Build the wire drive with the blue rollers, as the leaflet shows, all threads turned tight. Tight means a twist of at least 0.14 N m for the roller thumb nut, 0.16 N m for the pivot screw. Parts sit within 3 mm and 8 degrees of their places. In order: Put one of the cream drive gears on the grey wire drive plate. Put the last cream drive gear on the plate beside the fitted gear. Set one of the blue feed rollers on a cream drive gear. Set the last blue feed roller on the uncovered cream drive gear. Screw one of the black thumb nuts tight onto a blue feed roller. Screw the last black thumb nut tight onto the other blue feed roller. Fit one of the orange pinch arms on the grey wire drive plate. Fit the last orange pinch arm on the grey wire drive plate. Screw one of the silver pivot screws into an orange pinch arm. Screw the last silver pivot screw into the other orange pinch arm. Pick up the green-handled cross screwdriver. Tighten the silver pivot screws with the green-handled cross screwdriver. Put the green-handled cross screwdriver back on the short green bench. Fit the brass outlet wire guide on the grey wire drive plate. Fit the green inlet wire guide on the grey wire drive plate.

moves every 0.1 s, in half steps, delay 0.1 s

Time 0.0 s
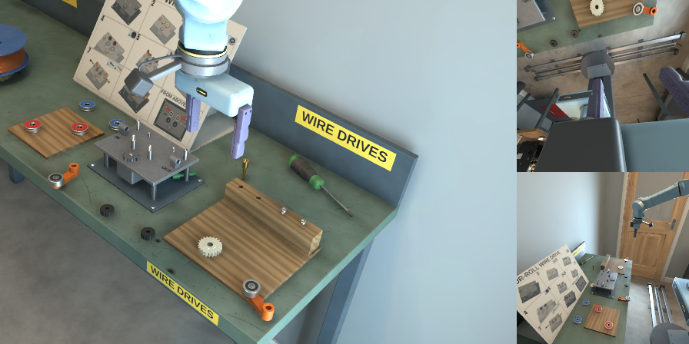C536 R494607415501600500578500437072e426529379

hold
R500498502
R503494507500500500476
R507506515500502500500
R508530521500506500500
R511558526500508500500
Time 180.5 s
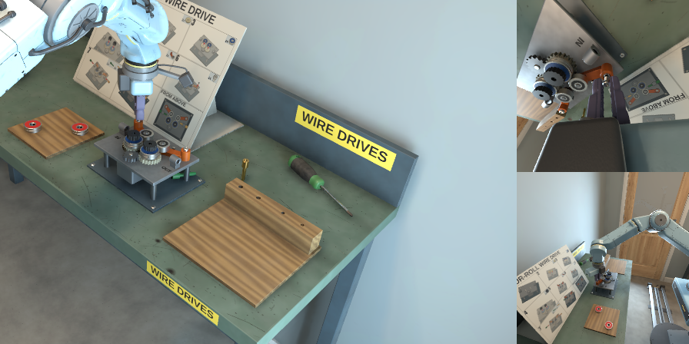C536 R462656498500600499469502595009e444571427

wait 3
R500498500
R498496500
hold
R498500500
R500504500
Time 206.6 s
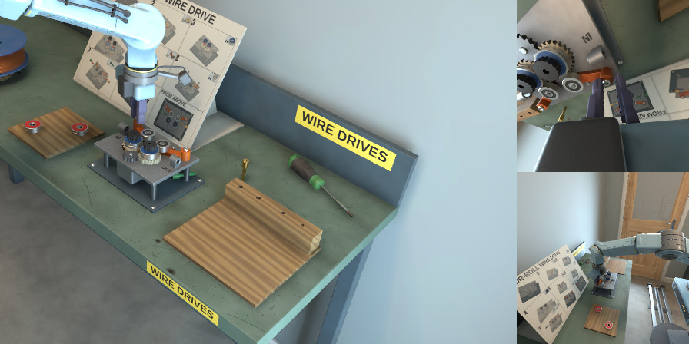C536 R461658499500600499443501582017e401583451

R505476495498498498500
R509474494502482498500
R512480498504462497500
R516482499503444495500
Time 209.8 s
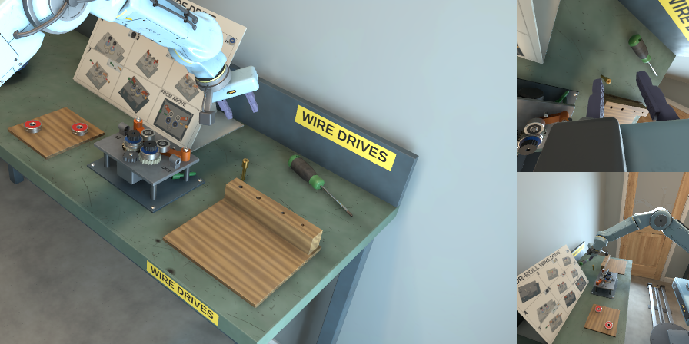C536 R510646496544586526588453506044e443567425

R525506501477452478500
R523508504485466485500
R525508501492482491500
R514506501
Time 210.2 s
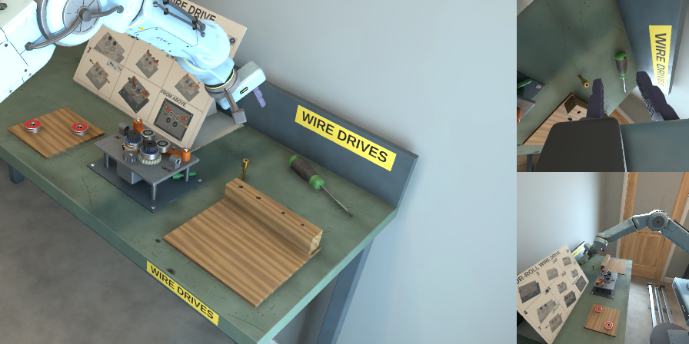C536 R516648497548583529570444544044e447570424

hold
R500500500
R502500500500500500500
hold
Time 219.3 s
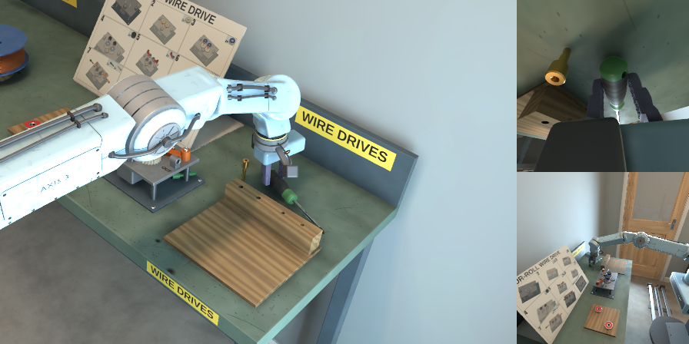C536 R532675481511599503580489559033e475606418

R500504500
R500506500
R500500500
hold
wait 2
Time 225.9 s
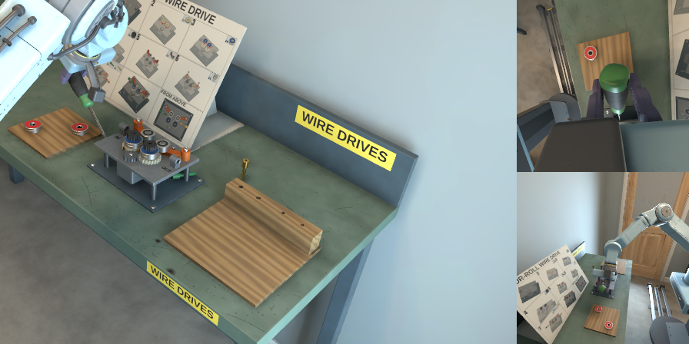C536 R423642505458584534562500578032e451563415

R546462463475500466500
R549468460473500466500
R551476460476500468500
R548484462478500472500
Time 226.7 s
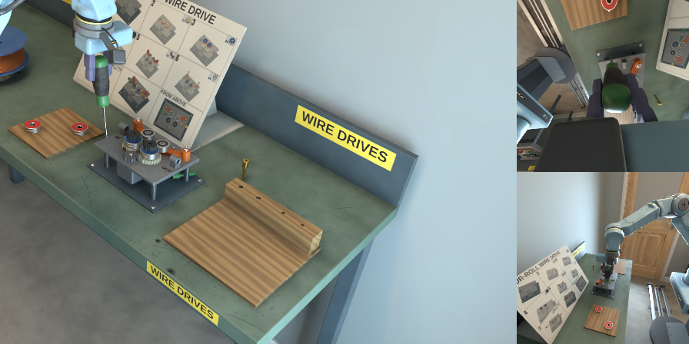C536 R441632490495600504563500578029e435551413

R513498492492500491500
R503500495
hold
hold
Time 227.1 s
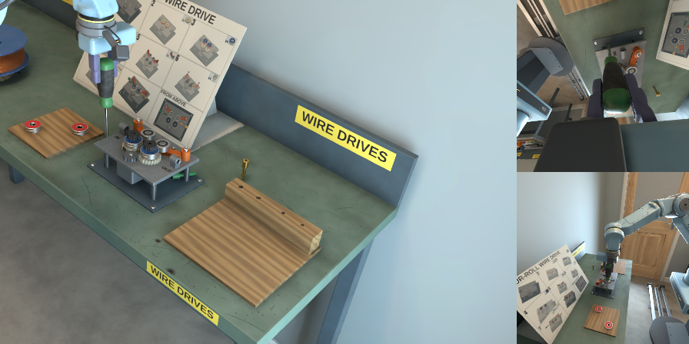C536 R443631488501600500563500578029e434551413

R500486500
R498468500
R496454503
R497448505500498500500
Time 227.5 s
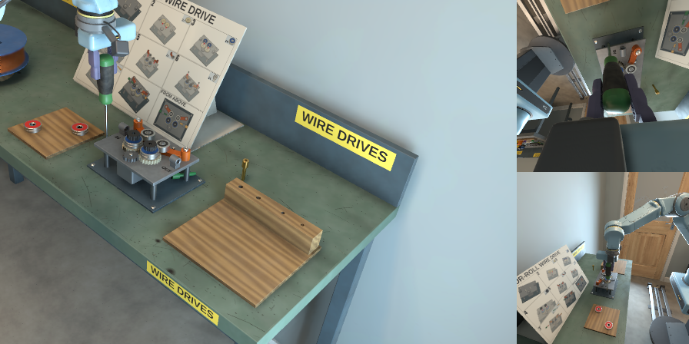C536 R443628488501600499563500578029e433550413

R499454504500492500500
R505462505500482500500
R518468511500468500500
R533470514500454502500
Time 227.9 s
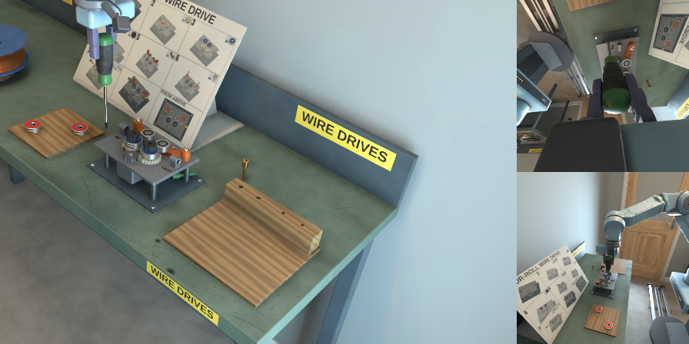C536 R443618489502600499558500582029e432549411

R546474520500440502500
R555478522500434502500
R555490520500438502500
R548498517500446502500
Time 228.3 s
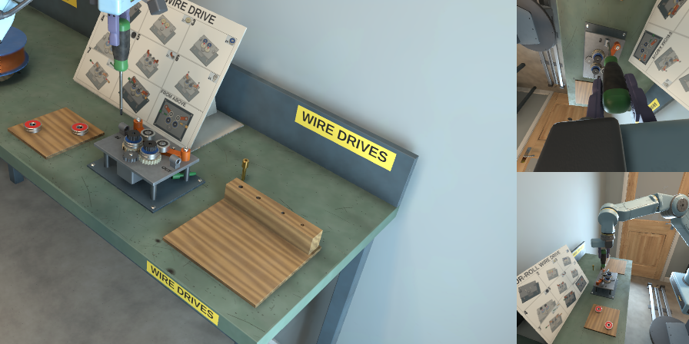C536 R452613493501600499519500598029e438553414

R533508512500462500500
R518516507500478500500
R507512503
hold
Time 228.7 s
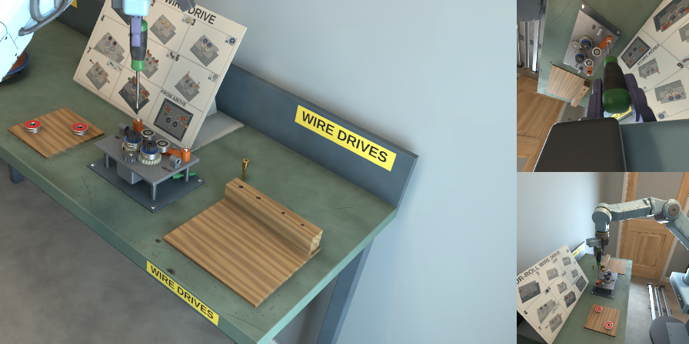C536 R460614495501600499491501600029e442559417

R500498500502500500500
hold
hold
R500500500500500502500
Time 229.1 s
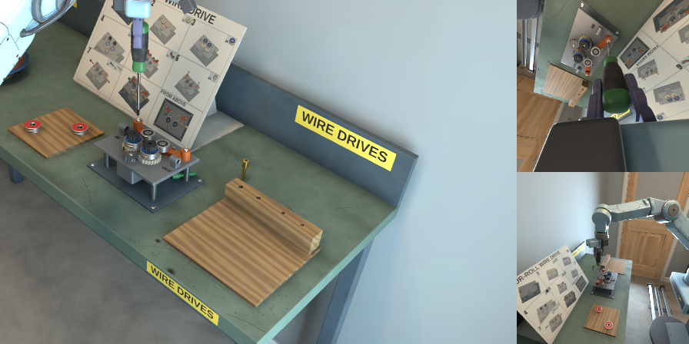C536 R460614496501600500489500599029e442559416

R502502502
R505506503
R503508504
R500510502
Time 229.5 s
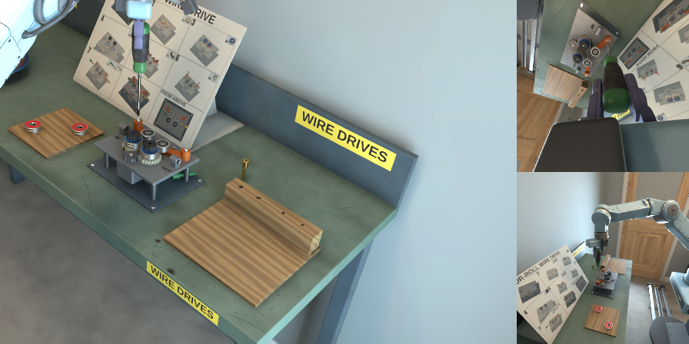C536 R461615496500600500489500599029e443559417

R500508500
R500506500
R500504500
R500504500
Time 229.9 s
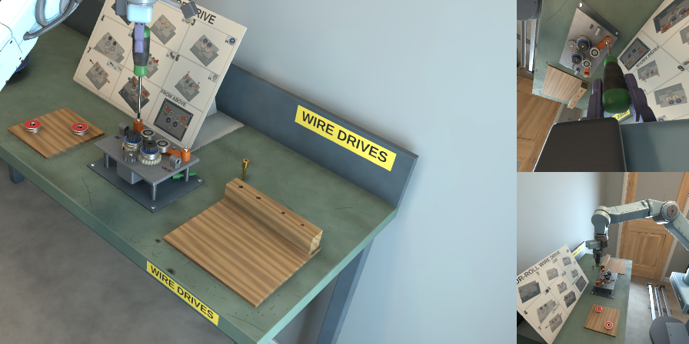C536 R461617496500600500489500599029e443560417

R500504500
R500504500
R500506500
R500500500
hold
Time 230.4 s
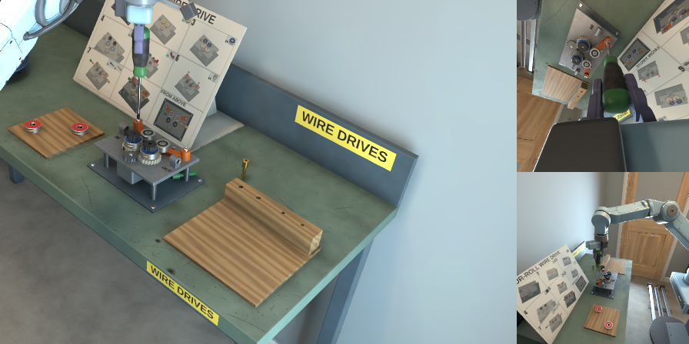C536 R461617496500600500489499599029e443560417

hold
hold
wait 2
R500502500500508500500
R498504500500522500500
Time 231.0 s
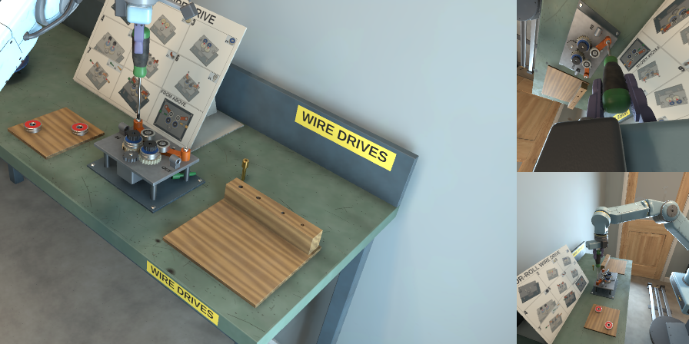C536 R461617496500600500489500599029e443560417

R496506499500532498500
R494508499500536498500
R494508499500536498500
R496508501500536500500
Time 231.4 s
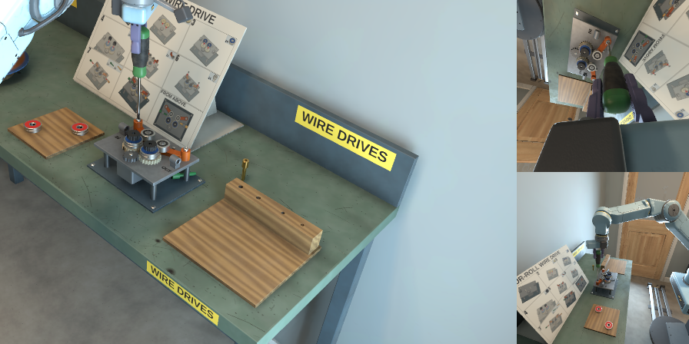C536 R460617496500600501513499599029e442559417

R496510501498536500500
R494510501498536498500
R494510501498536498500
R496510501498536500500
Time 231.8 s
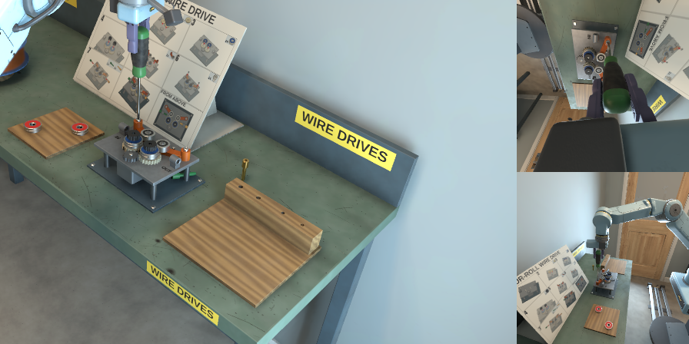C536 R459617496501600501539498592029e440558417

R496510503498538500500
R496510503498538500500
R494510503498536498500
R496510501498536500500
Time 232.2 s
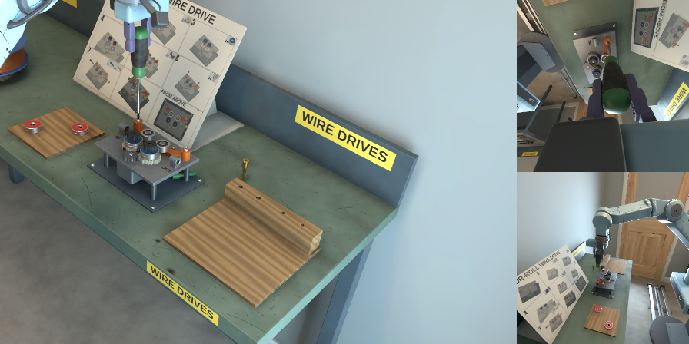C536 R458617497501600502559498580029e438557417

R496510503498536500500
R496510503498536500500
R496510503498536500500
R496508503498536500500
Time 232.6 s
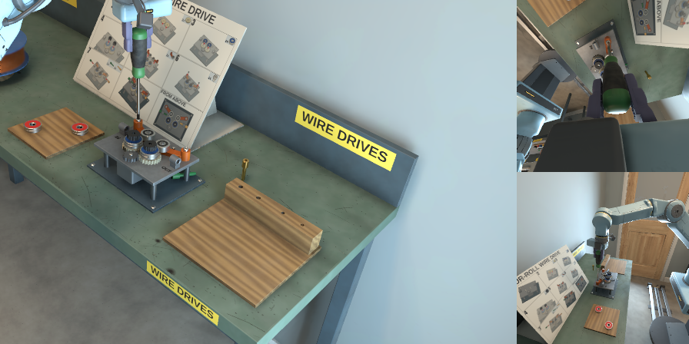C536 R457618497502600502579497562029e436557418

R496508503498538500500
R496510503498538500500
R496510503498536500500
R497510505498538500500
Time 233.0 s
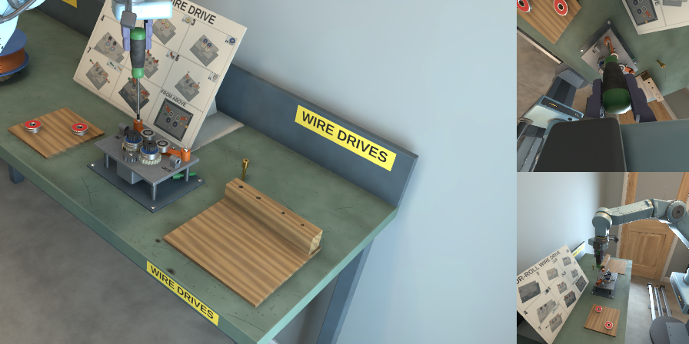C536 R456618498503600502593497536029e434557419

R500500500500492500500
hold
hold
hold
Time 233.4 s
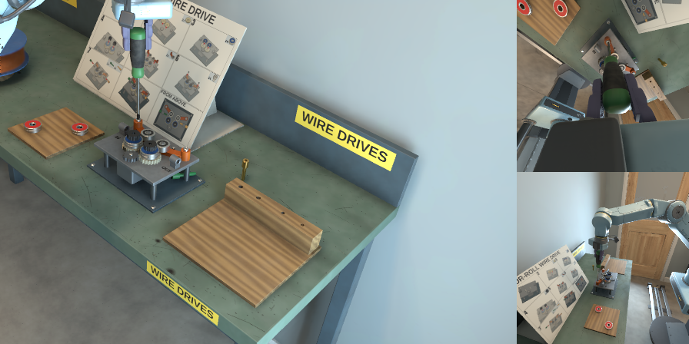C536 R456618498503600502593497536029e434558419

hold
R500502500500504500500
R500504502500506500500
R500506502500508500500
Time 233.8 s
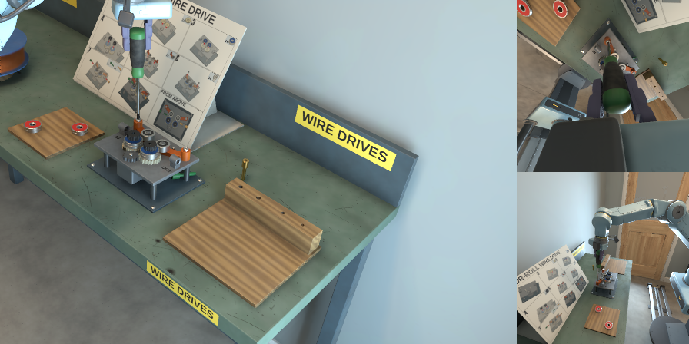C536 R456618498503600502594496534029e434557419

R500506502500510500500
R500506502500510500500
R500506502500508500500
R500506502500508500500
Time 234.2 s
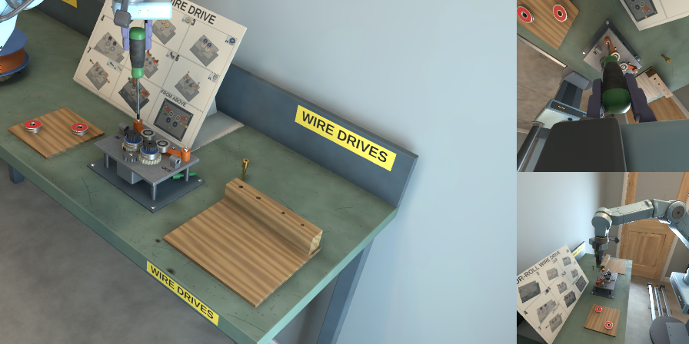C536 R456618499503600502596497528029e433558420

R500506502500510500500
R498506502500510500500
R500506502500510500500
R500500500500498500500
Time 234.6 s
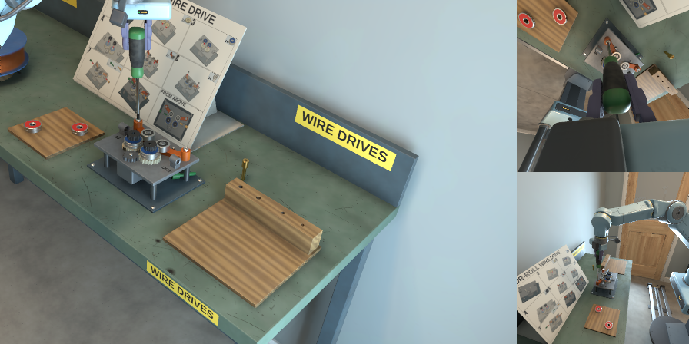C536 R456618499504600502597496523029e433558420

hold
hold
hold
hold
R502486500
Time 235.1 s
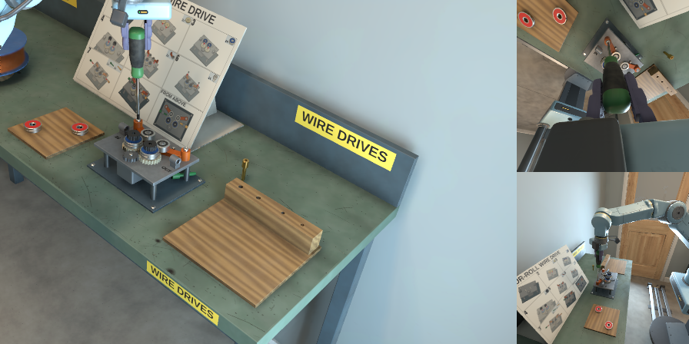C536 R456618499503600502597496524029e433558420

R504470497
R516460489500502500500
R531458480500506500500
R552468464498508502500
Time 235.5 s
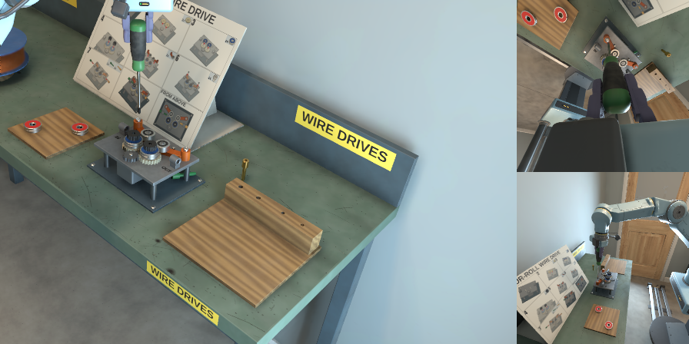C536 R457612498503600502597496524029e433557419

R568480451498508502500
R579498442498510502500
R579508442498510502500
R568518449498510502500
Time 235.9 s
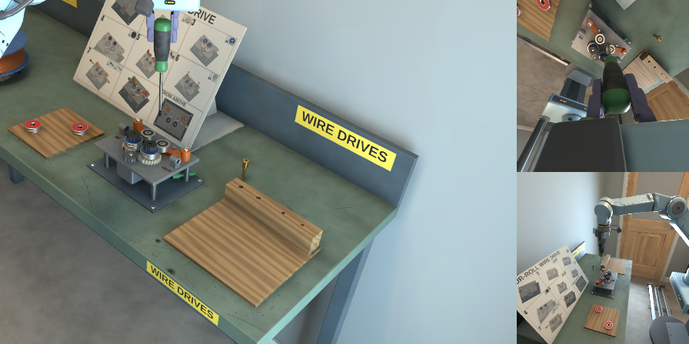C536 R469608490502600501598498518029e439553413

R557522459500508500500
R538522473500504500500
R523522483
R509516494
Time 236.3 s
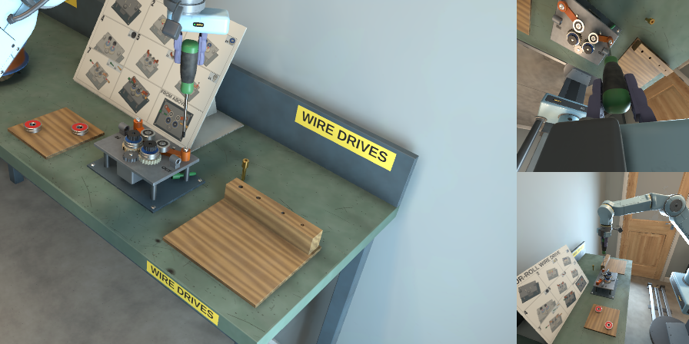C536 R483612479501600500599499511029e445551408

hold
hold
hold
R500502498
R500506498
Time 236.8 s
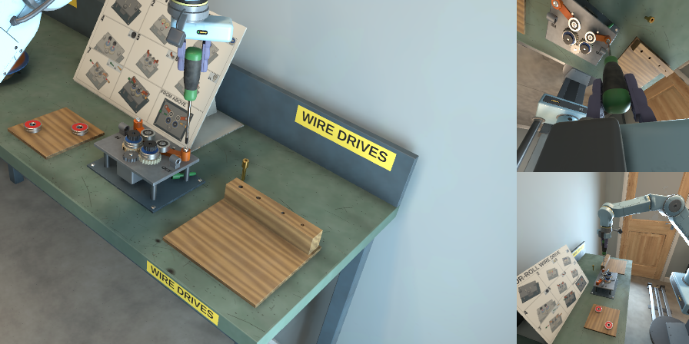C536 R484614478501600500599499512029e445552408

R500508498
R500508498
R500506500500502500500
R500504500
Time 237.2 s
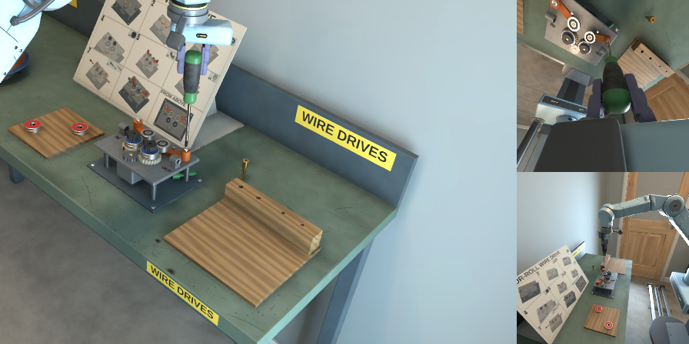C536 R484616478501600500599499512029e446552407

R500506500
R500504500
R500504500
R500504500
